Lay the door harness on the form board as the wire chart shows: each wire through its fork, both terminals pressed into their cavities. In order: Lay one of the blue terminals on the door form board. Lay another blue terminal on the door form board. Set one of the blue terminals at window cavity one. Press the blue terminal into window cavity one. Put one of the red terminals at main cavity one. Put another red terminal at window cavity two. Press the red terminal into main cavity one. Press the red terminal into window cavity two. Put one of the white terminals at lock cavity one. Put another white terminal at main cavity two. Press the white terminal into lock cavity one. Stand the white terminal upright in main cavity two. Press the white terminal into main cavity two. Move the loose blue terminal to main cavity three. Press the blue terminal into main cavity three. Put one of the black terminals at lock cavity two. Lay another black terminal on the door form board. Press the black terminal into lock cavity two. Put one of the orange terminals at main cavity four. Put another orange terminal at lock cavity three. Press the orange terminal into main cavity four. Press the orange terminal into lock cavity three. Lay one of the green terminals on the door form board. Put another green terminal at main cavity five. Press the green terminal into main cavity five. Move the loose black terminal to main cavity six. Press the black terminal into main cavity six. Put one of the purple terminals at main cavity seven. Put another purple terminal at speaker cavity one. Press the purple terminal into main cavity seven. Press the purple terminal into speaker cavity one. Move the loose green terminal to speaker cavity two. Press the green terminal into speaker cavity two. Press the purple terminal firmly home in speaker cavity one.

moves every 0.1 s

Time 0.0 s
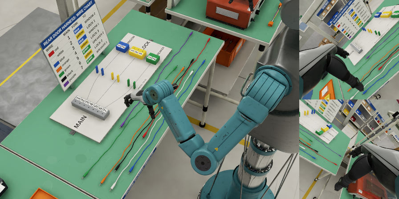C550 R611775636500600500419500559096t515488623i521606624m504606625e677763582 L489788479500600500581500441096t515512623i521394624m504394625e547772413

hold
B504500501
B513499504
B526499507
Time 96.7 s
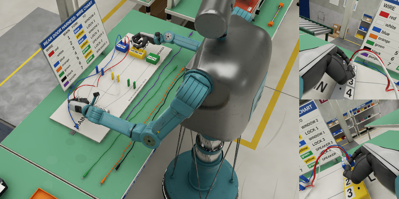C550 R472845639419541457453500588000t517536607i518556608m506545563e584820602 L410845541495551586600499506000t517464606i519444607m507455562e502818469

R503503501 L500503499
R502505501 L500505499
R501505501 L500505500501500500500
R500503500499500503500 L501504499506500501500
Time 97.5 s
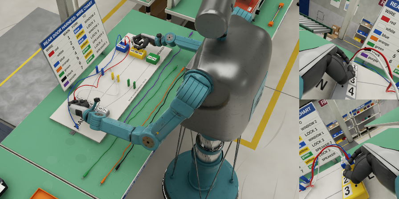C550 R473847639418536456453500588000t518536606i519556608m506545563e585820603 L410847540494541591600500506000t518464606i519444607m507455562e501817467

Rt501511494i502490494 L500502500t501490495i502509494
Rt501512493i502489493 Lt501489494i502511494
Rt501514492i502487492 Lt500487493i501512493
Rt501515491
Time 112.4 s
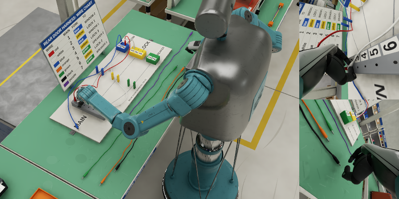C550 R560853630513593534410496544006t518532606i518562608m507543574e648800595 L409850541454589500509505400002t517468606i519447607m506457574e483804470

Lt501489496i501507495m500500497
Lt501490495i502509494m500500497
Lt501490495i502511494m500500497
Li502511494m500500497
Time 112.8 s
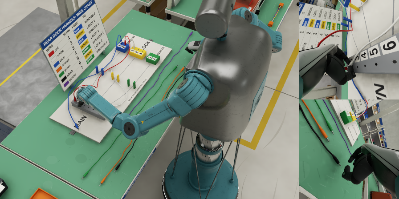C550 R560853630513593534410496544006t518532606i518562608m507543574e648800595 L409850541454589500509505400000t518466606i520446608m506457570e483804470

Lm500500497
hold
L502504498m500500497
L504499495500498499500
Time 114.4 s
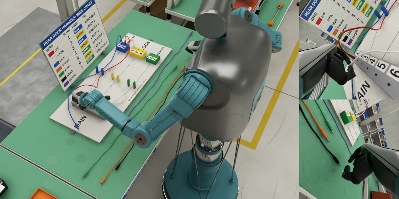C550 R560853630513593534410496544006t518532606i518562608m507543574e648800595 L410845531474596509566524429000t518466607i520446608m506455562e494813466

L499498495509484494500
L499499496508484494500
L499499496508484494500
L499499497509484494500
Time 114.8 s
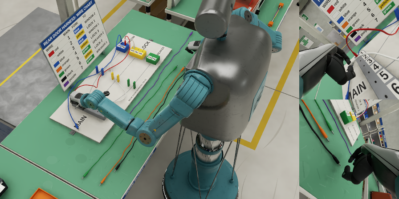C550 R560853630513593534410496544006t518532606i518562608m507543574e648800595 L410844530480597516583525450000t518466607i520446608m506455562e498815470

L499499498510485494500e506504503
L498498499512488495500
L497498499513490496500e503502496
L497499502516491496500e502501495
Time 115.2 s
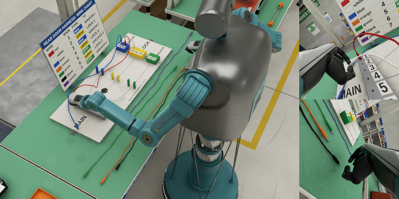C550 R560853630513593534410496544006t518532606i518562608m507543574e648800595 L409843530483594530592526470000t518466607i520446608m506455562e500817471

L496499503517492497500
L497499504518494497500e504502497
L498500505518495496500e502501493
L498500505518494496500e502501494
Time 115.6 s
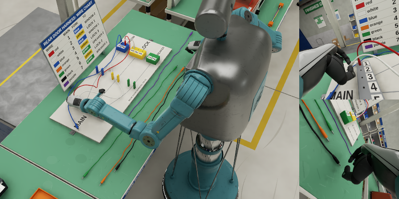C550 R560853630513593534410496544006t518532606i518562608m507543574e648800595 L408842532484584552595527485000t517466606i520446608m506455562e501817469

L499500505518494495500e504502500
L500501506518495494500
L501502506518495494500e503502499
L502503506517496493500e500500494
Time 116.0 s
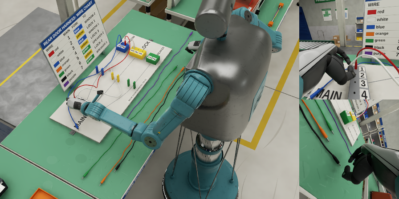C550 R560853630513593534410496544006t518532606i518562608m507543574e648800595 L408842536486569571598521499000t517466607i520446608m506455562e503818468

L502503506517497492500e499500495
L502504507517498492500
L502505508517498491500
L503505508517499491500
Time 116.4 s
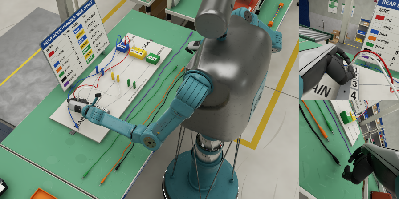C550 R560853630513593534410496544006t518532606i518562608m507543574e648800595 L409843540491551586600508506000t517466607i520446608m506455562e502818467

L503504508516500491500
L502503504510500494500
hold
hold
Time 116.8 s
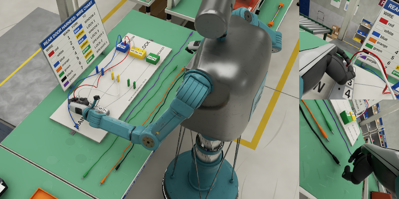C550 R560853630513593534410496544006t518532606i518562608m507543574e648800595 L410844541494541591600500507000t517466607i520446608m506455562e501817467

hold
L501501497
L501501495
L500503495
L500505498
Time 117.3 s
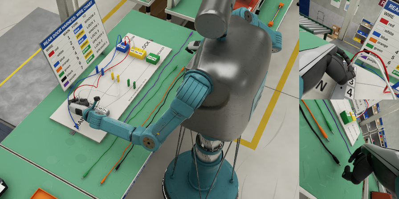C550 R560853630513593534410496544006t518532606i518562608m507543574e648800595 L410845540494541591600500507000t517466607i520446608m506455562e502818466

L499504500
L498502500
L499502499
hold
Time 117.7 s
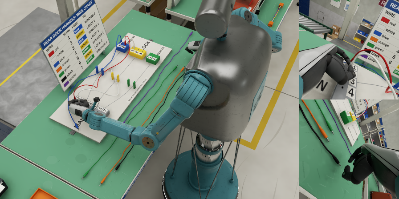C550 R560853630513593534410496544006t518532606i518562608m507543574e648800595 L410846540494541591600500507000t518466607i520446608m506455562e501817466

L500502500
hold
Li500508496
Lt501492496i501509495
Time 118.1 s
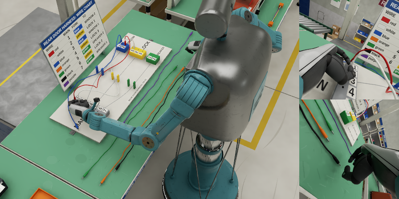C550 R560853630513593534410496544006t518532606i518562608m507543574e648800595 L410846540494541591600500507001t518466607i519446608m506455562e501817466

Lt501491496i502510495
Lt501490495i502511494
Lt500491495i498508495
Lt501489494i498509493
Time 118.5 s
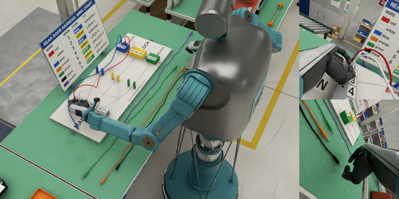C550 R560853630513593534410496544006t518532606i518562608m507543574e648800595 L410846540494541591600500507000t517466607i520446609m506455562e501817466

L500503499t502490495i501510494
L501504499t502489494i503511493
L502505500t502488493i503512492
L501505500t501487493
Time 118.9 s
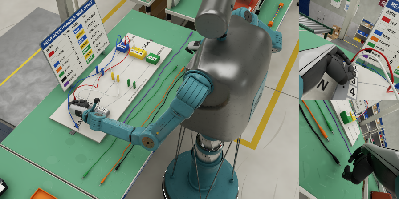C550 R560853630513593534410496544006t518532606i518562608m507543574e648800595 L410847539494541591600501507001t519466607i519446609m506455562e501817466

hold
hold
L500504500
L499505499
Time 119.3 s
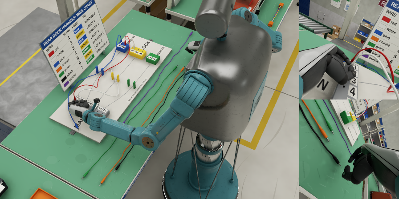C550 R560853630513593534410496544006t518532606i518562608m507543574e648800595 L410847539494541591600500507000t519466607i519447609m506455562e501817466

L499504499
L500503498
L501502499
hold
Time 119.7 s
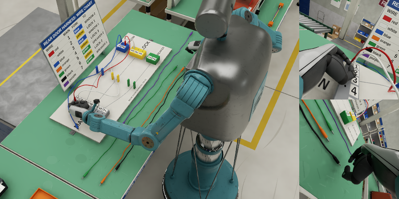C550 R560853630513593534410496544006t518532606i518562608m507543574e648800595 L410848539494541591600500507000t519466607i519447608m506455562e501817466

L501502501
hold
hold
Lt499490495i502509495
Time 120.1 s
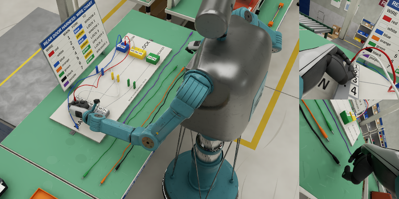C550 R560853630513593534410496544006t518532606i518562608m507543574e648800595 L410848539494541591600500507000t519466607i519447608m506455562e501817466

L500501500t500496498i501503498
L500500500t500501500i500499500
L500497501501500500500t500502500
L501491504504500501500t500503500i499498500
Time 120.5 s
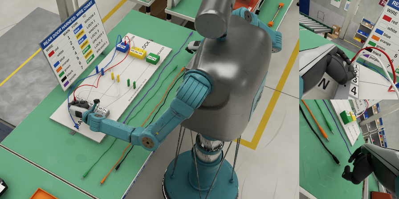C550 R560853630513593534410496544006t518532606i518562608m507543574e648800595 L410848539494540591600500507002t519467607i519446608m506455562e501817466

L501487507507500501500t500503500i499497500
L501490506505500501500t500504500i499493500m500501502
Lt499501499i499492499m500501506
Lt499498500i499495500
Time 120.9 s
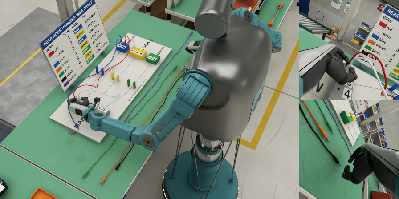C550 R560853630513593534410496544006t518532606i518562608m507543574e648800595 L410843541493535594600501507008t519471607i518440608m506456565e501818467

Lt499497500m500500506
Li500501500m500500506
Lt500495500i501506500m500500506
L500500499t500495500
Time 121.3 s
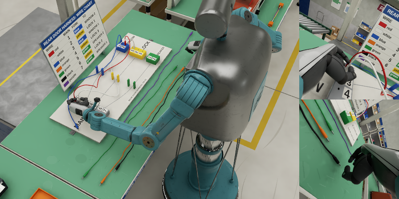C550 R560853630513593534410496544006t518532606i518562608m507543574e648800595 L410843541493535594600501507005t518467607i518439608m506456573e501818467

L500500498i501506500
Li501506499
L500501500t499504499i500503499
L501503501t500497496i501506496m500500498
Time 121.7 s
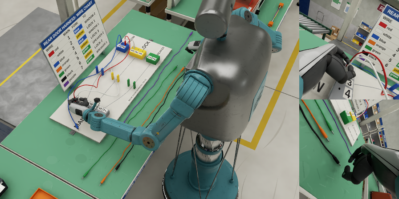C550 R560853630513593534410496544006t518532606i518562608m507543574e648800595 L410844541493535594600501507000t518465607i519445608m506456574e501818466

L501505501t501489493i502510493m500500497
L501508501t502483490i503514490m500500497
L501510501t502483490i503515490m500500497
L502512501m500500497
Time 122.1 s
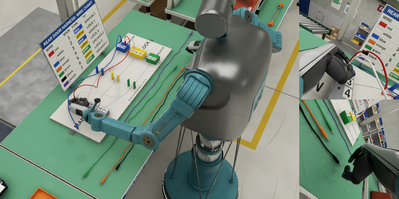C550 R560853630513593534410496544006t518532606i518562608m507543574e648800595 L410844541493534594600502507000t519463604i519447606m506456571e501817468

L502512500t501484492i503516490m500500497
Lm500500497
L502508499500500499500t501484491i503517489m500500497
hold
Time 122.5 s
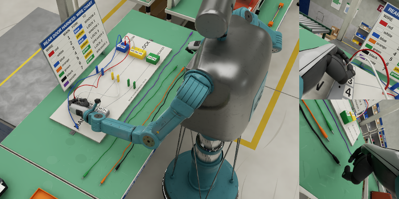C550 R560853630513593534410496544006t518532606i518562608m507543574e648800595 L410846542493534594600502507000t519462604i519447606m506456567e501817468

Lm500500497
Lt501484491
L502506500t500489495i502511493m500500501
L501504500t499498500i500500498m500500506
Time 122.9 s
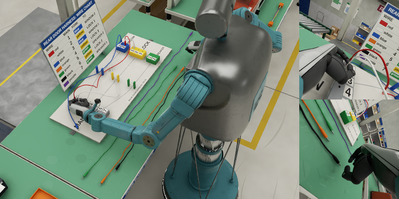C550 R560853630513593534410496544006t518532606i518562608m507543574e648800595 L410846542493534594600502507000t519462604i519447607m506456565e501817468

L501503500t499505503i499492501
L501500498499501500500t499506503i499492501m500500504
L501494490493501501500t498507503i498492502m500500502
L501487483487501503500t499503501i499496501m500500504
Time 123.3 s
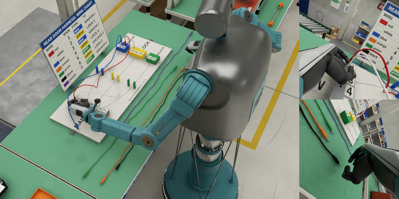C550 R560853630513593534410496544006t518532606i518562608m507543574e648800595 L410845540494538592600502506006t518468607i518438608m506456571e501817465

L502487480483499505500t500501499i500499500
L501489482483498506500t500499499i500501500
L501492485483497507500
L501494487484496507500i500501500
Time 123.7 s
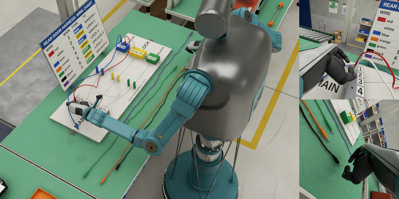C550 R560853630513593534410496544006t518532606i518562608m507543574e648800595 L411841532488559580599511507007t518468606i518437608m506456574e505819461

L501495488484495508500
L501496488483495508500
L501496488483496508500
L501496488484496508500e508503503
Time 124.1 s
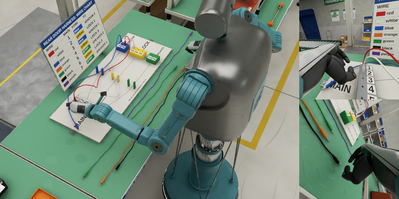C550 R560853630513593534410496544006t518532606i518562608m507543574e648800595 L411840526475574563597524509007t518468606i518437608m506456574e510821464

L501497489484496507500e505502499
L500498489484497506500
L499500488483499504500
L498502488483500501500
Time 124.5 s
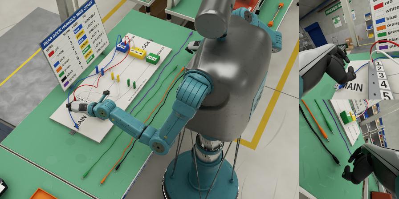C550 R560853630513593534410496544006t518532606i518562608m507543574e648800595 L411839520467584543594534506007t518468606i518437608m506456574e511822464

L497503488484502499500
L496506487484503496500
L495508487483504494500
L494508488483504493500
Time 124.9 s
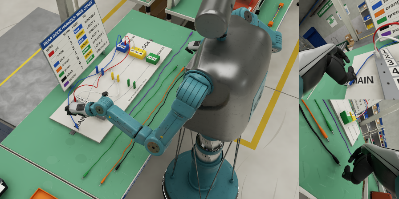C550 R560853630513593534410496544006t518532606i518562608m507543574e648800595 L409842514472593523595530494007t518468606i518437608m506456574e505819461

L495509487483504493500
L495509487483505493500
L495509487483505493500
L494508487483504493500
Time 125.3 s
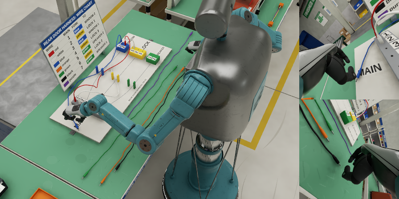C550 R560853630513593534410496544006t518532606i518562608m507543574e648800595 L408846508483598500597517482007t518468606i518437608m506456574e497815460

L494509487483504493500
L495508488485504494500
L497505492490503496500
L499502497
